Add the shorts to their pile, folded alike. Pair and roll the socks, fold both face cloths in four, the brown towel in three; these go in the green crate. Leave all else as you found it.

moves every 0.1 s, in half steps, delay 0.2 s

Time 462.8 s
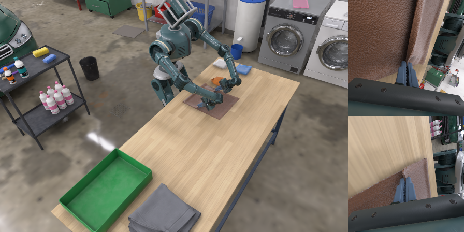C544 R530832628440567544449426543003e499756605 L571830675440567544448426543003e588768720

L500500500501500502500
R498500501501500502510 L500500500501500502510
R497498502502500499505 L497498502500500500504
R497498502 L495496504500500500507
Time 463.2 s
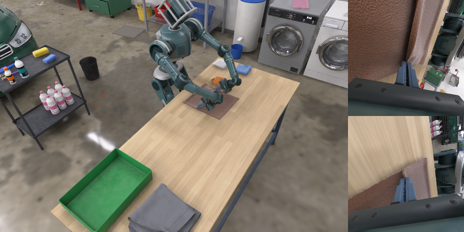C544 R531832628440567544449426544004e499756605 L571830675440567544449426543003e588768720

R497496502 L495496504
R497496502500500500510 L495496504500502500513
R498496501499500498500 L497496502
R500496503499500498516 L498494501497500500506
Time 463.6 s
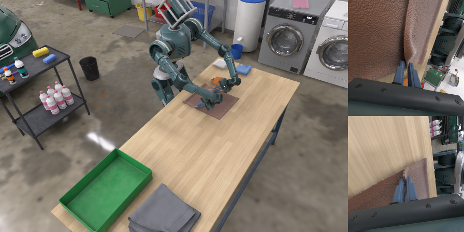C544 R530831629440567544449426543006e498756604 L570830676440567544449426543014e588768721

R500496503
R500496500 L500496500
R503496498500500497503 L502496499
R506496495500500497505 L505496496499500498505
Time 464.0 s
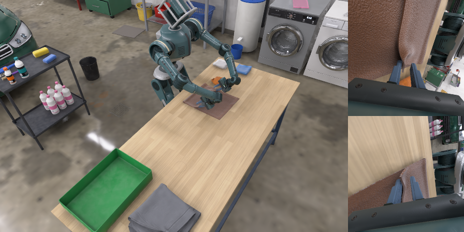C544 R529831629440567544448426543022e497755603 L570829676441568544449426544022e589768722

R511496492499500498500 L508496494
R514496489 L511496492
R516496488 L511498492499500498500
R516496488499500498504 L511498492499500498503
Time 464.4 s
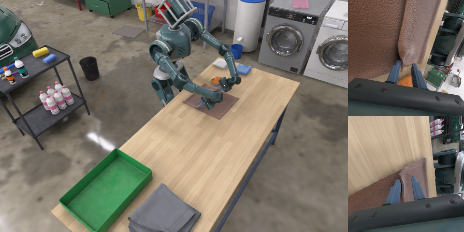C544 R531830628441568543447427544027e498754603 L571828675441568543448427545027e589767722

R514496489498500497500 L511496492498500497500
R513494490495500494500 L511494492495500494500
R511492492494500492500 L510494493494500492500
R511490492494500492500 L510492493494500492500
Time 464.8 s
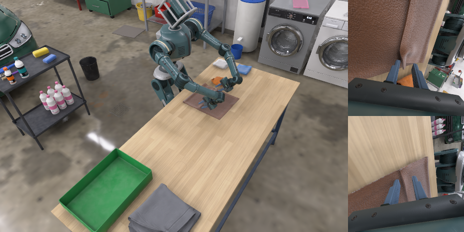C544 R535829625443570543446429545031e500754605 L573827674442570542447429546030e589766720

R511490492494500492500 L510490493494500492500e514482505
R511490492494500492503 L510490493494500492503
R510488493494500492500 L508490494494500492500
R510488493495500494500 L508490494495500494500
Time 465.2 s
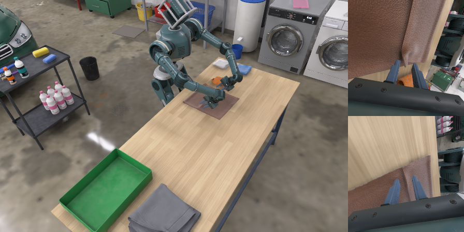C544 R537827623447575539442434548031e499752603 L575825672447575539443434549030e591763721

hold
R502498499499500498500
hold
hold
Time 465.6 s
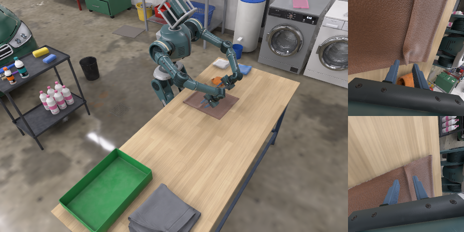C544 R539825622450578537439438549034e498750602 L577824671450578537440438551033e592761722

hold
hold
L494500502496500495500
L488500504494498489500
L486500505493498488500
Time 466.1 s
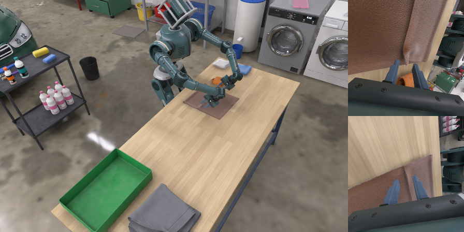C544 R539825622450579537439438550034e497749602 L577824671450578537440438551033e592761722

L486500505493498490500
L486500505493498490500
L486498505492498489500
L486498505492498489500
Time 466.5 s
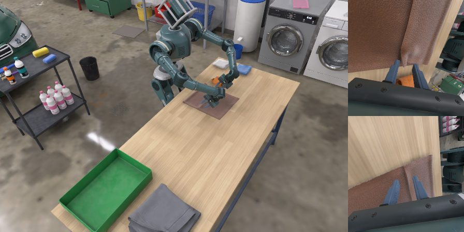C544 R539825622450579537439438550034e497749602 L574824672456584532434446553033e595760727

L485500506493498488500
L486500508492500486500
L486500508490500487497
L488500507490498487500
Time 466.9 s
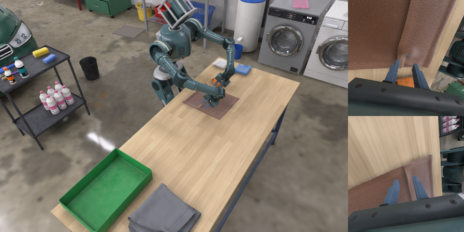C544 R539825622450579537439438550034e497749602 L570824674464590526429456555033e598759732

L486500505492498486500e508488514
L486500505492498486500e508482511
L488500507490498487500e508488514
L488500507489498486500
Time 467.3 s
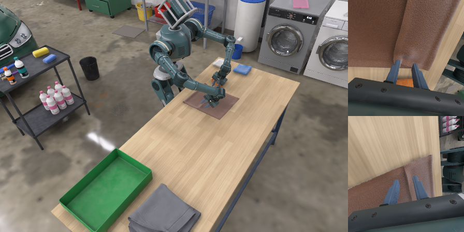C544 R539825622450579537439438550034e497749602 L568824675474594520425467557030e600757735

L488502507489498486500
L486506508489498486500
L486510508489498486500
L486514508488498484500
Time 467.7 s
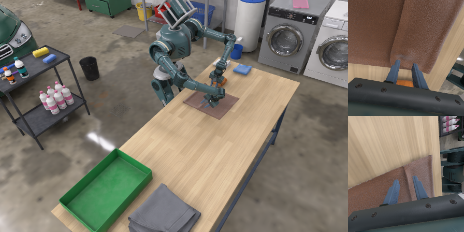C544 R539825622450579537439438550034e497749602 L565824676484598512421480558030e601755738

L488518507488498484500
L489520508489498486500
L490520507489498486497
L492518506488498484497
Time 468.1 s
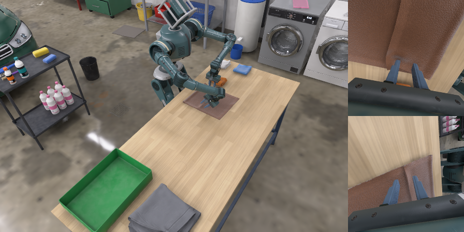C544 R539825622450579537439438550034e497749602 L562828678496600503419495558030e602755739

L492514503489498486500
L497510502492498489500
L503506500494498489500
L510504497
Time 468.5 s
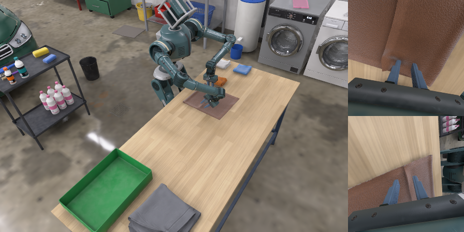C544 R539825622450579537439438550034e497749602 L560831679507600495418509557027e601757739

L518504494e503490500
L527502492
L530500490
L530500490
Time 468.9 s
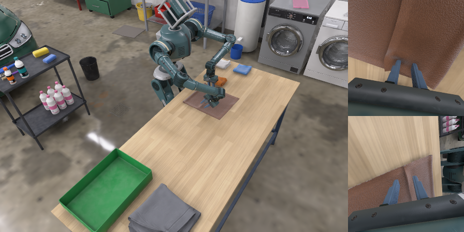C544 R539825622450579537439438550034e497749602 L563832678511599493418513556027e601756739

L528500491
L524500492
L522500493
L522500493
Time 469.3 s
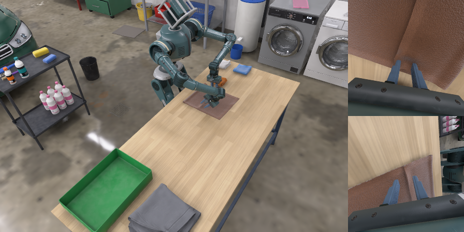C544 R539825622450579537439438550034e497749602 L570832677510599493418513556027e602755741

L521500494
L521500494
L524500495
L521500494
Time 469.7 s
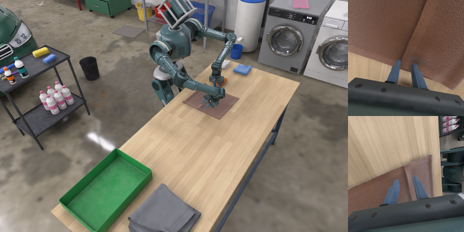C544 R539825622450579537439438550034e497749602 L574832675510599493418512556027e603755742

L519500496
L519500496
L519500496
L518500494
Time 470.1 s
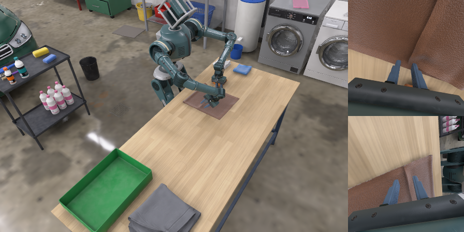C544 R539825622450579537439438550034e497749602 L579832674510599493418512556027e603754743

L516500495
L518500497
L516500498
hold
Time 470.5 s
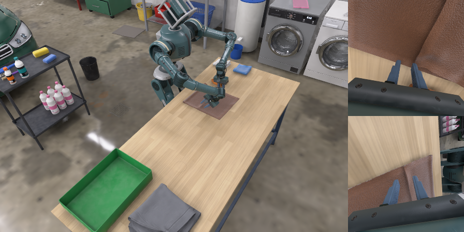C544 R539825622450579537439438550034e497749602 L583832673510599493418512556027e603754743

hold
L500500500
hold
R503500498 L502498499500500500503
R514496489495500494500e503486500 L508490491501502502503
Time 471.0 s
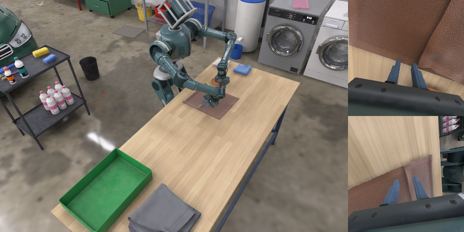C544 R539825622450579537439438550034e497749602 L584832673510599493418513556027e603754744

R526492478490500487500 L516480485502504503500
R536488471487502482500 L522472479504504505500
R540488467484502479500 L525472474504504505500
R544490462480502477500 L530478467504504505500
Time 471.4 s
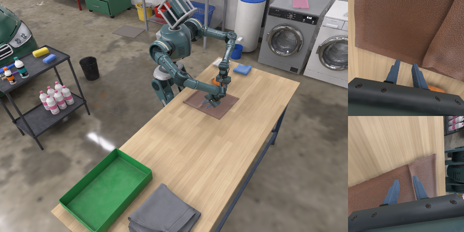C544 R542824619455583533436444552034e498747602 L587829671509599494419510557030e603753743

R546494461480500477500 L534486465505504506503e492492469
R546498461482500476500 L536492461505504506500e489492466
R548502461483500478500 L538498457504504505500
R545506464484500479500 L536500455504504505500
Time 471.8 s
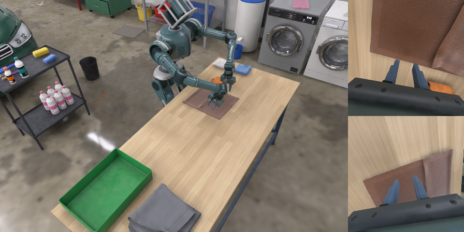C544 R552822611470593522428463559034e498744602 L593825664504600497420505560033e602751738

R542508466486500481500 L536502455504504505500
R538512467487500482500 L536502455504502505500
R534514472488500484500 L535502456502502503500
R529514476488500484500 L533502460502504503500
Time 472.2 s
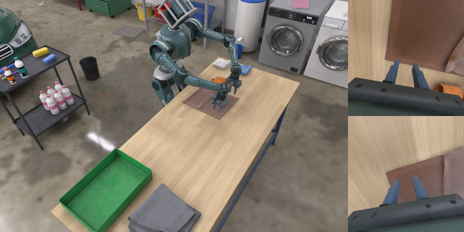C544 R562823603485598511424481562034e499743602 L601825654500600500422500562033e598751728

R524512482490500487500 L529502468
R513508488494500492500 L517502482
R505504496 L505502494500500500500
hold
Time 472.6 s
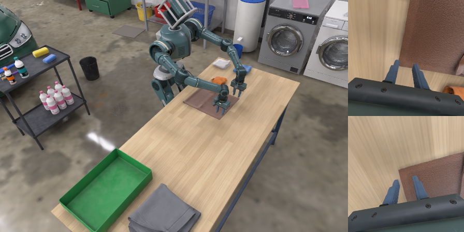C544 R567826599495600504423494563034e500744603 L608825646497600502423497564033e591754717

L500500500
R500502500 L501502502
R501510502 L503510500
R502520503 L502520499
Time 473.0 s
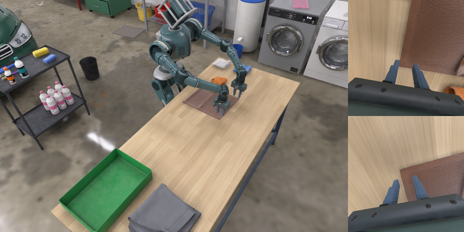C544 R568827598496600503423495563034e500744603 L608825646497600502423496564033e590754716

R502528503 L502528496501500502500
R504532502 L504532495
R504528502 L502532496
R502524503 L502526499500498500500
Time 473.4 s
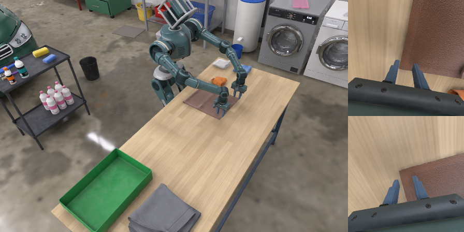C544 R568831599496600503423495563034e501747604 L608830646496600503423496564033e588756714

R501514502500502500500 L500514500
hold
hold
hold
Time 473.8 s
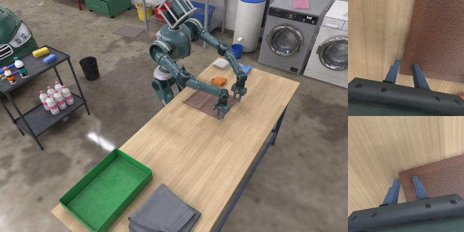C544 R568835599496600503423495564034e502750605 L609834645496600503423495563033e585759712

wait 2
R500502500 L500502500
R500504500 L500506500
R500506500 L500508500
R500506500500500500497 L500506500
R500506500 L500506500
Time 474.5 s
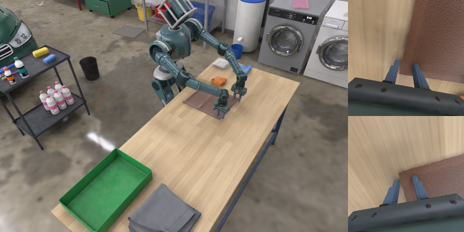C544 R568836599496600503423495564034e502750605 L609835645496600503423495563033e585759712

R500506500
L500506500
L500508500
hold
R500506500500498500503
hold
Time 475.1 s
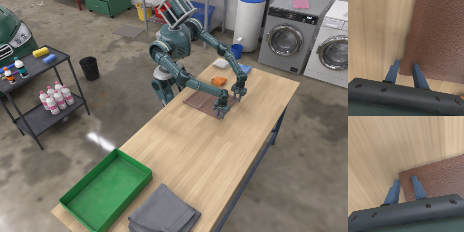C544 R568836599496600503423495564031e502750605 L609835645496600503423495563033e584760711

R500506500500500500500
hold
hold
R498506501500500500494 L498506501500502500495
R497506502 L497506502
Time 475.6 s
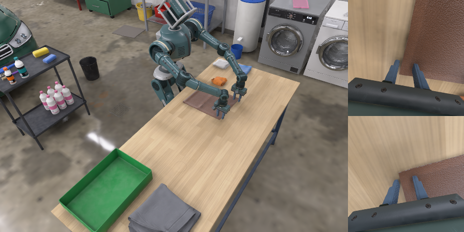C544 R568836599496600503423495564034e503750605 L609835645496600503423495563033e584760711

R497506502500500500490 L497506502500500500493
R497506502500500500494 L497506502
R496506501500500500496 L498506504500500500494
R496506501 L498508504
